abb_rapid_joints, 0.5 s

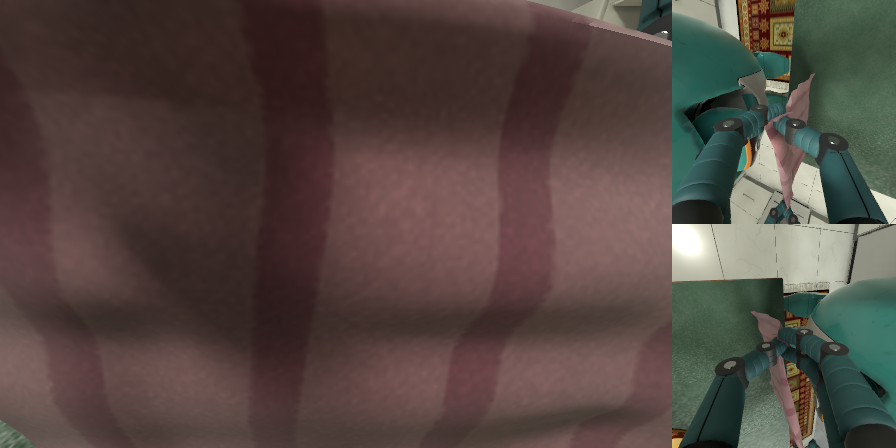R joints 114 70 -65 135 132 -90 -89, 251 -138 195, -41 0 -91, -91 -1 41, 0, tips 0 -5 145, 12 2 146, -12 3 147. L joints 142 60 -94 129 -39 74 85, 245 72 211, -42 0 -91, 91 0 -42, 0, tips 0 -3 141, 12 -6 146, -12 -30 147. Torso joints 398. Base. Head 0 22. Camera 190 0 181, 93 0 -38, 0 -100 0
T_ROB_R: MoveAbsJ [114.0,70.4,-65.5,134.9,131.5,-90.5,-88.6], vmax, fine, tool0;
T_ROB_R: g_MoveTo 0.0;
T_ROB_R: Set_thumb [0.0,-5.1,145.2];
T_ROB_R: Set_index [11.5,2.2,146.0];
T_ROB_R: Set_middle [-11.5,2.8,146.6];
T_ROB_L: MoveAbsJ [142.4,60.5,-93.6,129.1,-38.5,74.2,85.3], vmax, fine, tool0;
T_ROB_L: g_MoveTo 0.0;
T_ROB_L: Set_thumb [0.0,-2.9,141.3];
T_ROB_L: Set_index [11.5,-6.2,146.1];
T_ROB_L: Set_middle [-11.5,-29.7,146.5];
Set_torso [397.9];
Set_base [0.0,0.0,0.0];
Set_head [-0.1,22.0];

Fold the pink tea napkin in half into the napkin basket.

T_ROB_R: MoveAbsJ [114.5,70.3,-67.4,134.0,130.5,-90.0,-89.9], vmax, fine, tool0;
T_ROB_R: Set_thumb [0.0,27.0,121.9];
T_ROB_R: Set_index [11.5,-23.0,130.4];
T_ROB_R: Set_middle [-11.5,-23.6,130.3];
T_ROB_L: MoveAbsJ [142.0,60.6,-94.1,128.9,-39.8,74.1,85.0], vmax, fine, tool0;
T_ROB_L: Set_thumb [0.0,-25.8,123.6];
T_ROB_L: Set_index [11.5,20.9,130.7];
T_ROB_L: Set_middle [-11.5,-29.8,146.5];
Set_torso [395.9];
Set_base [-0.1,0.2,0.0];
Set_head [0.0,21.9];
